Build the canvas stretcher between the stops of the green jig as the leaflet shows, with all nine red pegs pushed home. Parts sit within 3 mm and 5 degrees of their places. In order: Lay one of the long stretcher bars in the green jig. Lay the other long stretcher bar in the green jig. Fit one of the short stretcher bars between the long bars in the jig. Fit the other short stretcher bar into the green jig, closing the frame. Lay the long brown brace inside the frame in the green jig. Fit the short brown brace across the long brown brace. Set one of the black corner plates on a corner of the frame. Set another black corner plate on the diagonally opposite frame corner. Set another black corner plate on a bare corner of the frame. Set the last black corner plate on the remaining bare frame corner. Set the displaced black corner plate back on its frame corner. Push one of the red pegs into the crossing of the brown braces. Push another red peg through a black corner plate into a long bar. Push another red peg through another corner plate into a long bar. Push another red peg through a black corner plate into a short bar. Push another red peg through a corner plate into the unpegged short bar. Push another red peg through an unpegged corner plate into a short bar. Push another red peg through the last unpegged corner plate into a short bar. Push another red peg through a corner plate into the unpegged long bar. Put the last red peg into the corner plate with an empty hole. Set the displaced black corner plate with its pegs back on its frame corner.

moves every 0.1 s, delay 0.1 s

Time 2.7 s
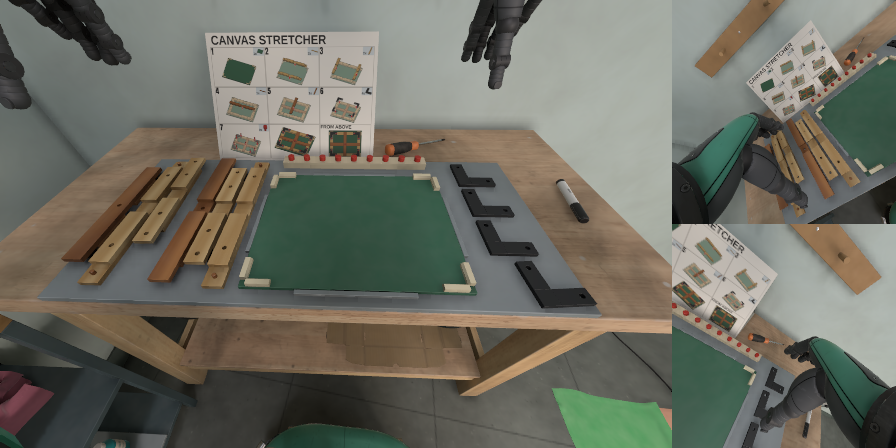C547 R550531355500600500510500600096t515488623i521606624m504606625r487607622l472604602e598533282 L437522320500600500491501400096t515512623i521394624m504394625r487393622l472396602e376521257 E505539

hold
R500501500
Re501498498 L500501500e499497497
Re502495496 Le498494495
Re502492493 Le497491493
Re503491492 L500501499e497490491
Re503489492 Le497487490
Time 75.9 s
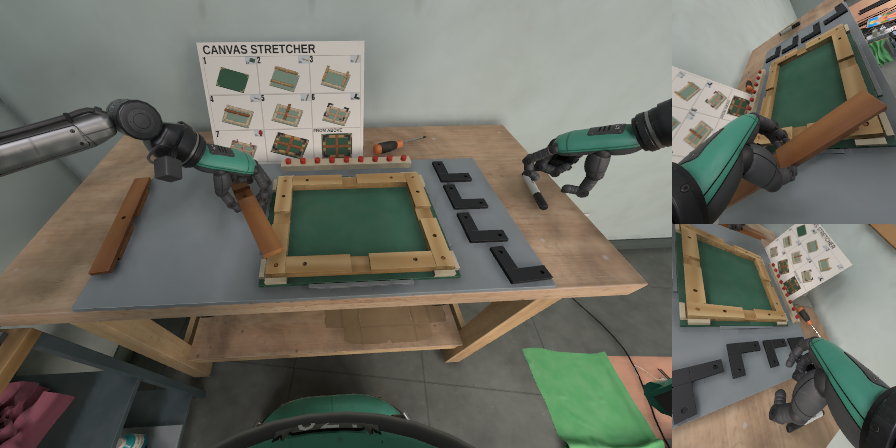C550 R602586346500600500426500568023t516520606i517573608m506543574r490541566l479539560e626539249 L460597346499600497420498440030t515476624i523431625m506431625r490459557l478459552e386541274 E497546

L564499503500469501500
L565500503500468501500
L565500504500467501500
L565500504500467501500e566500541
L563501504501469501500e573500535
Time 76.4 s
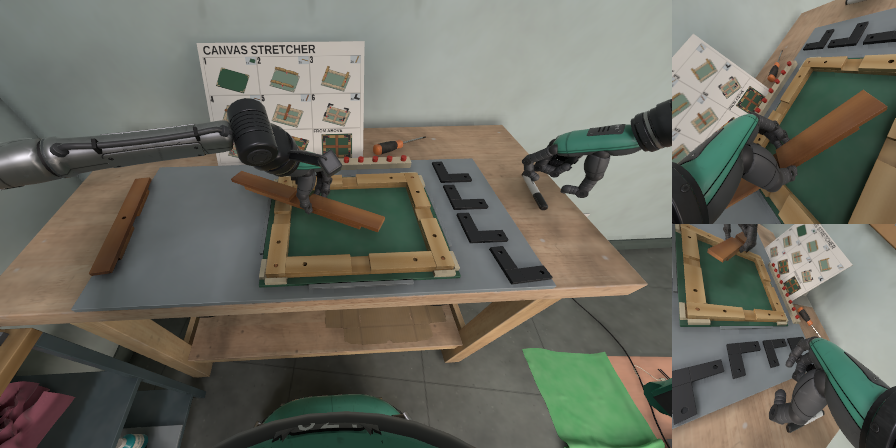C550 R602586346500600500426501568023t516520606i517573608m506543574r490541566l479539560e626539249 L494597348500600496466496406030t515476624i523431625m506431625r490457556l478458551e411541295 E497546

L557503504501472501500e571503525
L545508502500478501500e558506514
L527515501500486501500e538509506
L512516500501493500500e520508502
L503510500
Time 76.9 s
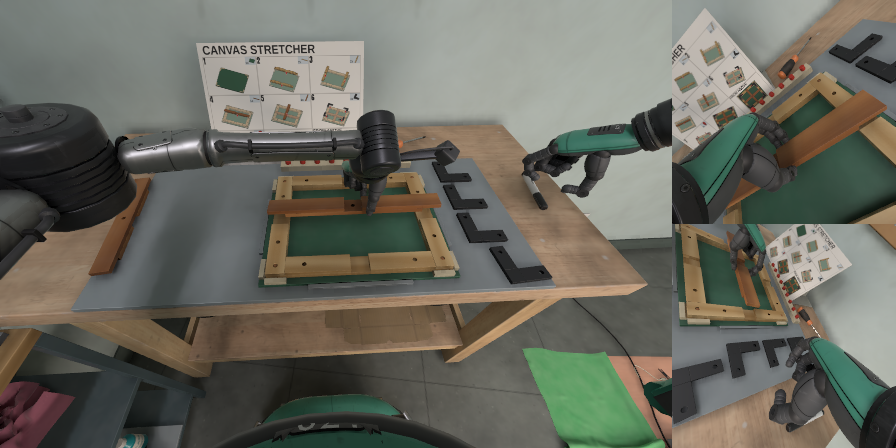C550 R602586346500600500426500568023t516520606i517573608m506543574r490541566l479539560e626539249 L516601350501600496504496400030t515476624i523431625m506431625r490457556l478458551e435543303 E497546

hold
hold
hold
hold
hold
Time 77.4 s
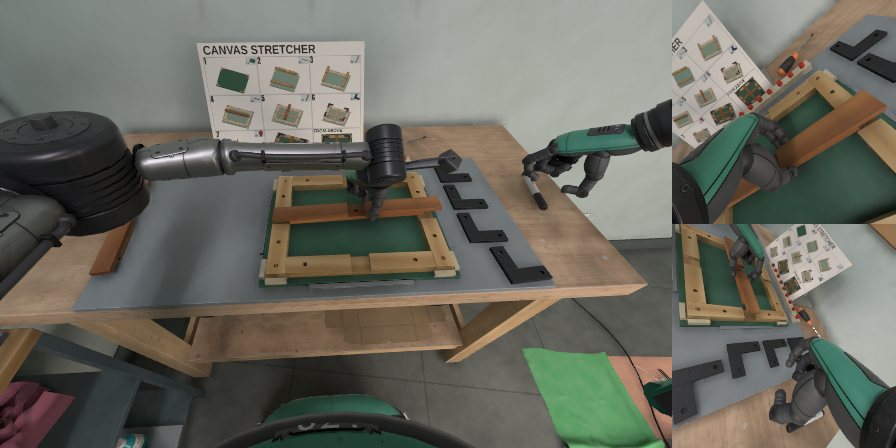C550 R602586346500600500426500568023t516520606i517573608m506543574r490541566l479539560e626539249 L518603350501600497506497400030t515476624i523431625m506431625r490457556l478458551e436544303 E497546

hold
L500502500499500501500
L500505500499499502500
L500507500499499502500
L500506500
L500503500
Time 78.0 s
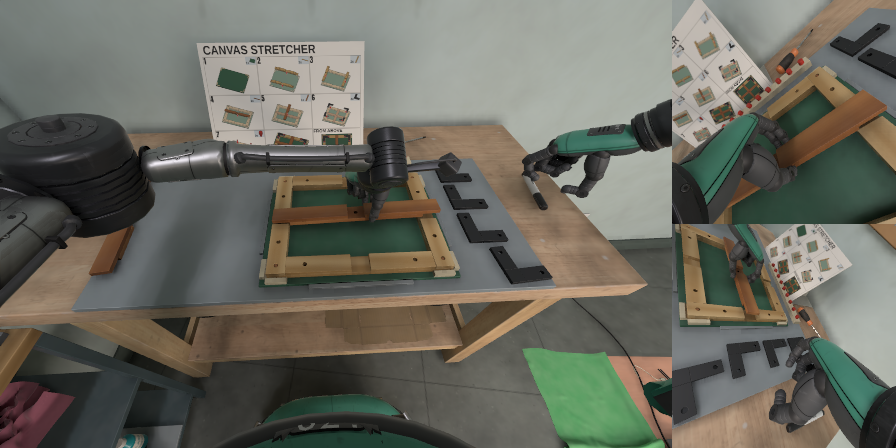C550 R602586346500600500426500568023t516520606i517573608m506543574r490541566l479539560e626539249 L518605350499600496507496400030t515476624i523431625m506431625r490457556l478458551e438545303 E497546

hold
hold
L500500500
hold
L500501501
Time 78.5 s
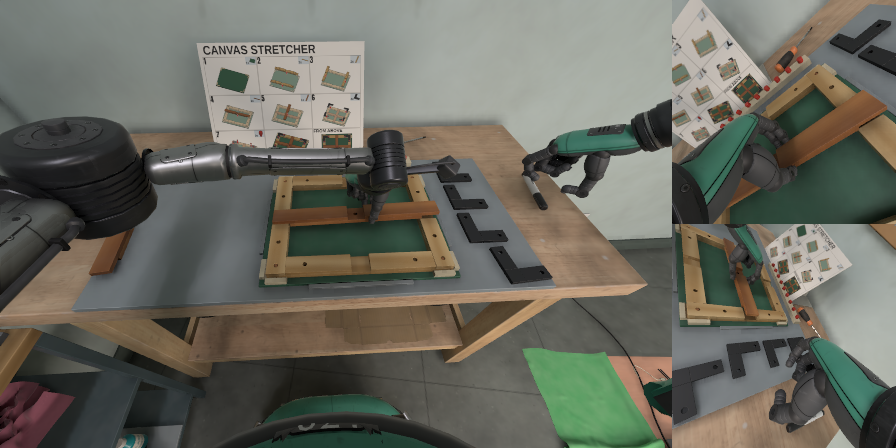C550 R602586346500600500426500568023t516520606i517573608m506543574r490541566l479539560e626539249 L518606350499600496507496400030t515476624i523431625m506431625r490457556l478458551e438546303 E497546

L500501503
L500502503
L500504502
L499506501501500501500
L500506500502500502500
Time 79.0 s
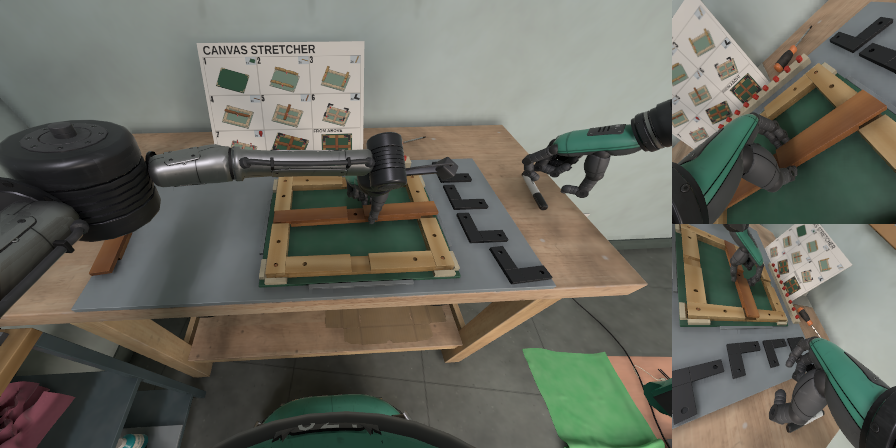C550 R602586346500600500426500568023t516520606i517573608m506543574r490541566l479539560e626539249 L518608351499600496507496400030t515476624i523431625m506431625r490457556l478458551e439547303 E497546

L500506500503500502500
L499505499
L498504499501500501500
L498503499
L497502498
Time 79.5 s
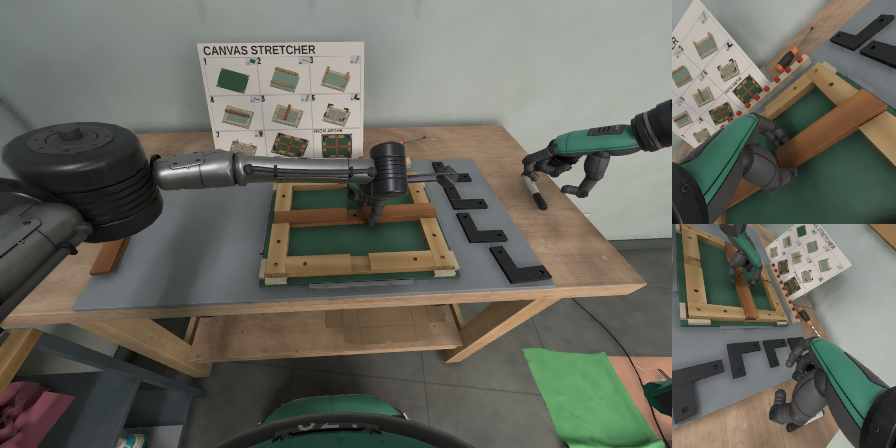C550 R602586346500600500426500568023t516520606i517573608m506543574r490541566l479539560e626539249 L517609351497600500507500400030t515476624i523431625m506431625r490457556l478458551e439547303 E497546

L496502498
L496502498
L497501498500500501500
L498501497
L500501497
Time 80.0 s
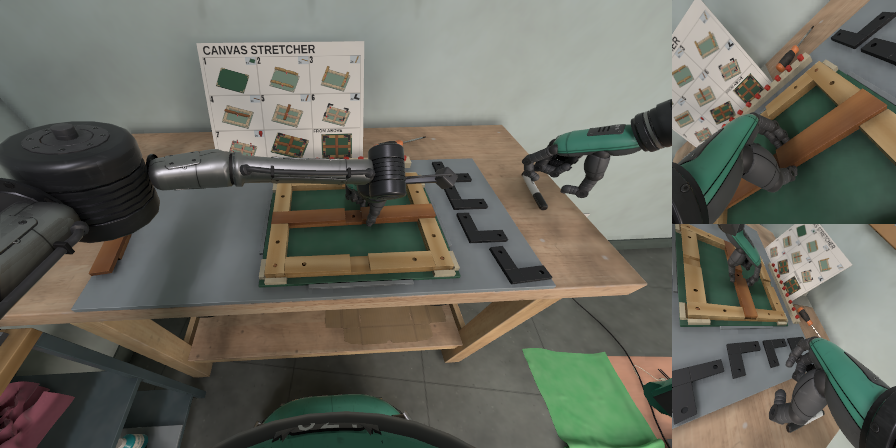C550 R602587346500600500426500568023t516520606i517573608m506543574r490541566l479539560e626539249 L517609350496600500507500400030t515476624i524431625m506431625r490457556l478458551e438547302 E497546

L500500498
L500500499
L500501501
L500501502
L500499503
hold
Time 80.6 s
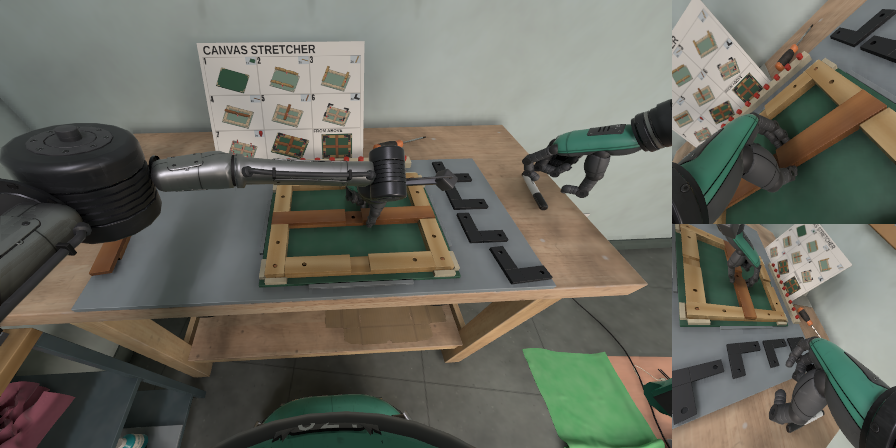C550 R602586346500600500426500568023t516520606i517573608m506543574r490541566l479539560e626539249 L517610351496600500507500400030t515476624i524431625m506431625r490457556l478458551e439547303 E497546

hold
hold
L500501500500500501500
L501503499
hold
hold
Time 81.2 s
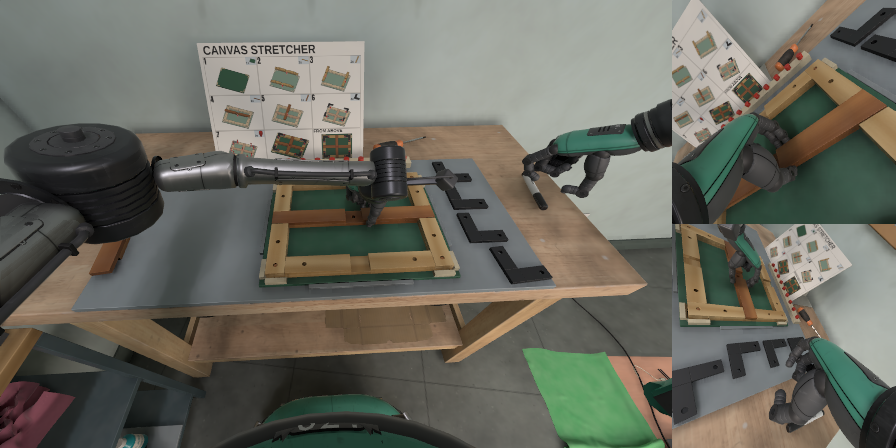C550 R602586346500600500426500568023t516520606i517573608m506543574r490541566l479539560e626539249 L517610351495600500507500400030t515476624i524431625m506431625r490457556l478458551e440547303 E497546

hold
L500501499t501484496i499508498m500507498
Lt499500500i500501500m500501500
Lt500501500i500499500m500499500
Lt500501500i500498500m500499500
Lt500501500i500498500m500498500
Lt500502500i500497500m500497500
Lt500504500i500496500m500496500
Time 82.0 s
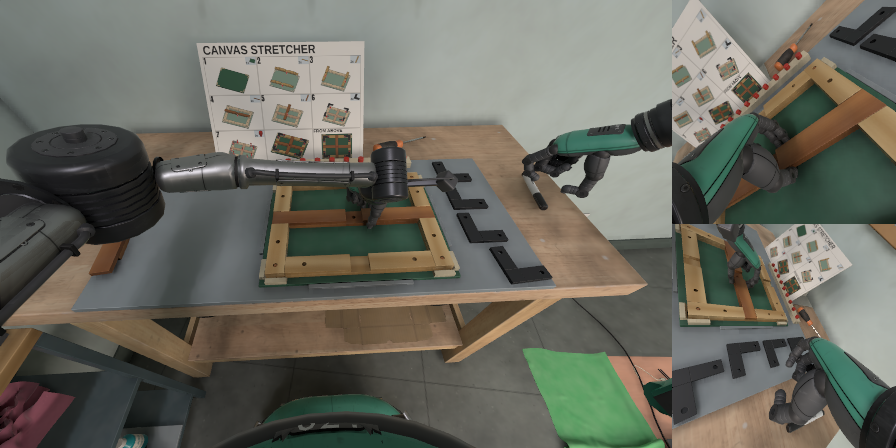C550 R602586346500600500426500568023t516520606i517573608m506543574r490541566l479539560e626539249 L517611351495600500507500400035t515479624i524429625m506428625r490457556l478458551e440547303 E497546

Lt500503500i500496500m500498500
Li500496500
Lm500501500
L499492500
L498477500
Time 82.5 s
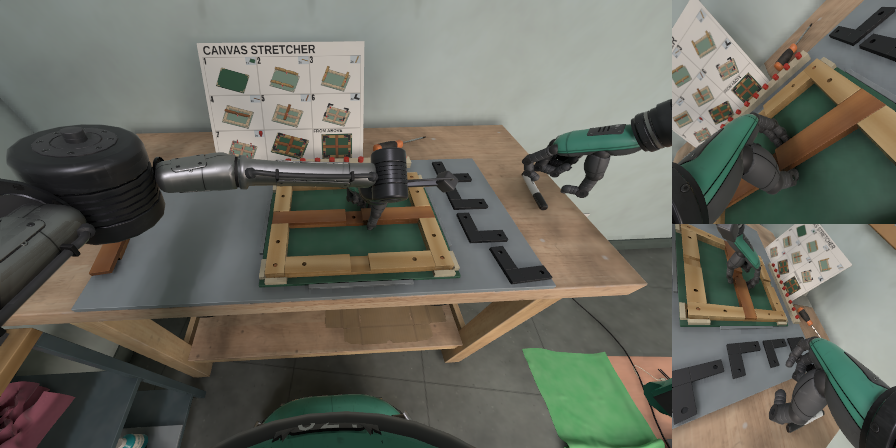C550 R602586346500600500426500568023t516520606i517573608m506543574r490541566l479539560e626539249 L517610350495600500507500400042t515482624i524424625m506426625r490457556l478458551e439547303 E497546

L486468499500504500500i500501500r500501502l500501501
L465470497500511500500i500502500m500499500r500502506l501502505
L446480496499517500500r500501504l500501504e436485487
L436491495499519499500r500503504l500501503e428489477
L434498494499520499500r500502504l500500502e427495467
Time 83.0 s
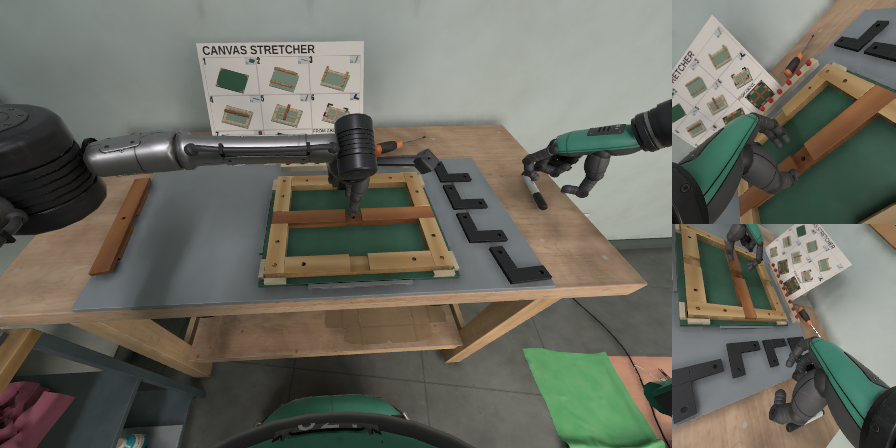C550 R602586346500600500426500568023t516520606i517573608m506543574r490541566l479539560e626539249 L501598349495600500489500401042t515482624i524425625m506425625r490459561l478460555e415540297 E497546

L434500493499520499500e432498459
L435500494499520499500l501500502e440497454
L435500494499521499500r500500502e449497451
L434499494499521499500r500499502l500500502e457496450
L433499495499520499500l500500502
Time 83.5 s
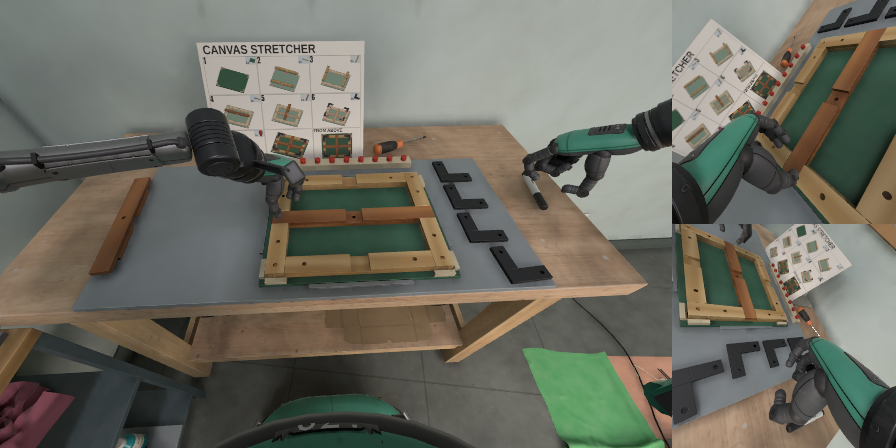C550 R602586346500600500426500568023t516520606i517573608m506543574r490541566l479539560e626539249 L466598346497600501453499412042t515482624i524425625m506425625r490461565l479460558e384538273 E497546

L434500495499520500500
L434500495500520500500
L434500495500520500500
L434500495499521500500l501501500
L435500495499521500500
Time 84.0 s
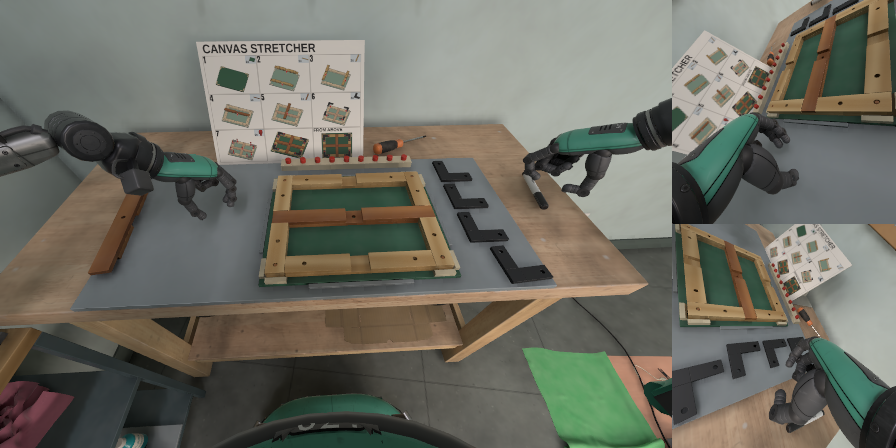C550 R602586346500600500426500568023t516520606i517573608m506543574r490541566l479539560e626539249 L430597343498600501425499434042t515482624i524426625m506425625r490460566l478460559e374539253 E497546

L435500495499521499500
L435500495499521499500e500498499
L435500495500521500500
L439502496500520500500
L447508495499518500500
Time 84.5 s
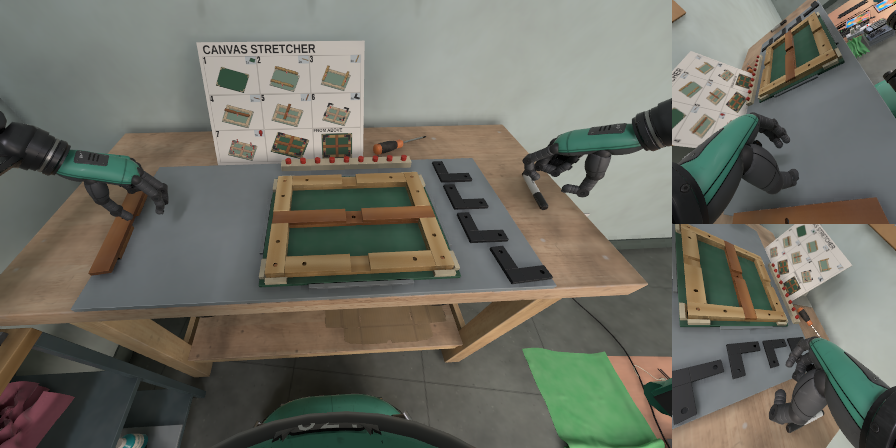C550 R602586346500600500426500568023t516520606i517573608m506543574r490541566l479539560e626539249 L395597340500600501406500466042t515482624i524426625m506425625r490460566l479461559e374540254 E497546

L462514497499513501500
L479520499499507501500
L492518499499503501500
hold
hold
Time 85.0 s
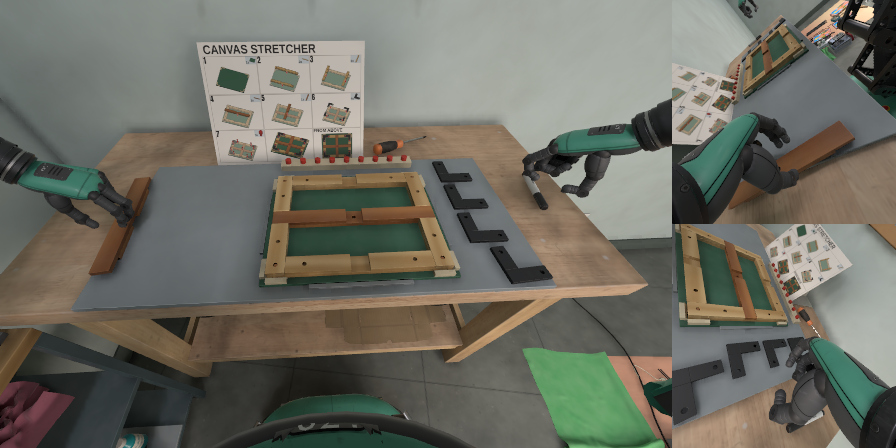C550 R602586346500600500426500568023t516520606i517573608m506543574r490541566l479539560e626539249 L381605338500600500402500481041t515482624i524426625m506425625r490460566l479461559e377543259 E497546

L501500500
hold
hold
hold
hold
L500507500
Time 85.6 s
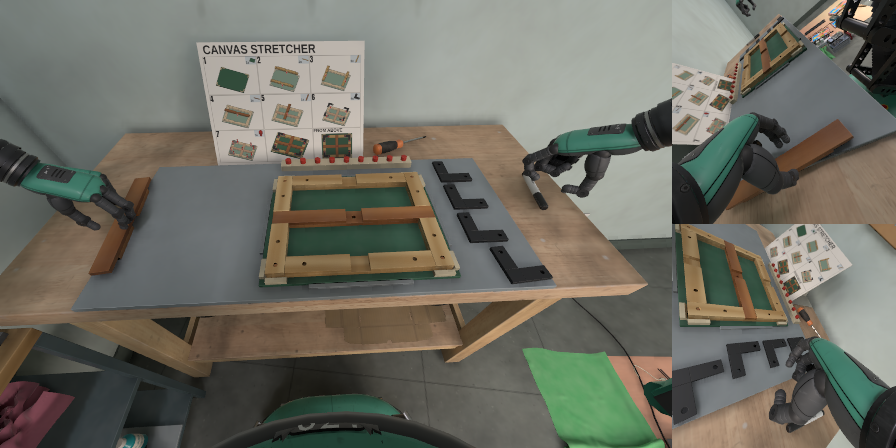C550 R602586346500600500426500568023t516520606i517573608m506543574r490541566l479539560e626539249 L381605338500600499402500482041t515482624i524426625m506425625r490460566l479461559e377543259 E497546

L500514501
L500517500
L500514500
L500508500501500500500
hold
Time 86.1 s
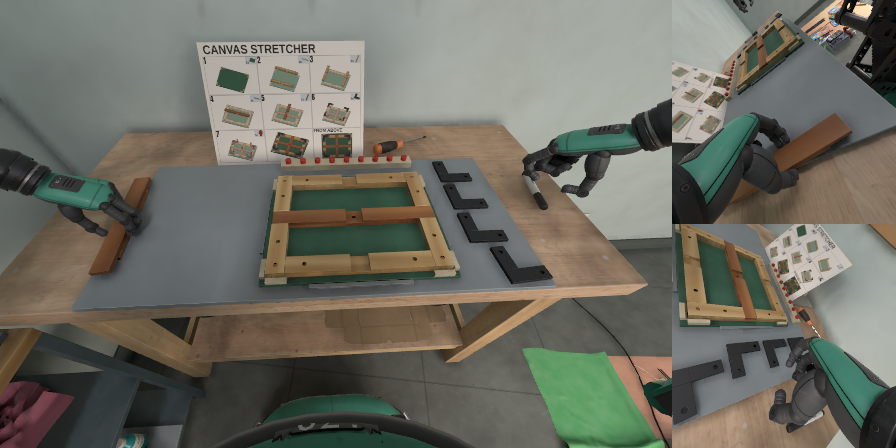C550 R602586346500600500426500568023t516520606i517573608m506543574r490541566l479539560e626539249 L381611338500600499402500482041t515482624i524426625m506425625r490460566l479461559e377545260 E497546

hold
hold
Lt500497500i500501500m500503500
Lt500495500i500504500m500505500
Lm500505500
Lt500496500i500504500m500505500
